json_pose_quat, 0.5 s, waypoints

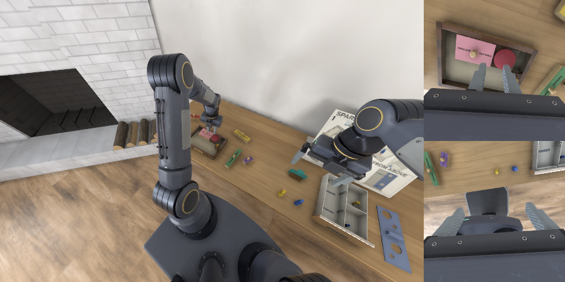R 356 -104 334, 0 0 -100, 0 -100 0, 110. L 457 359 94, 1 0 -100, 24 -97 1, 29. Camera 31 44 737, 46 34 -82, 59 -80 0
{"right": {"position": [0.356, -0.104, 0.334], "rotation": [0.001, 1.000, 0.000, -0.001], "gripper": 0.110}, "left": {"position": [0.457, 0.359, 0.094], "rotation": [0.002, 0.992, 0.123, 0.003], "gripper": 0.029}}

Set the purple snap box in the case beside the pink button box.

{"right": {"position": [0.356, -0.105, 0.334], "rotation": [0.000, 1.000, 0.000, -0.001]}, "left": {"position": [0.455, 0.183, 0.093], "rotation": [0.002, 0.907, 0.422, 0.000]}}
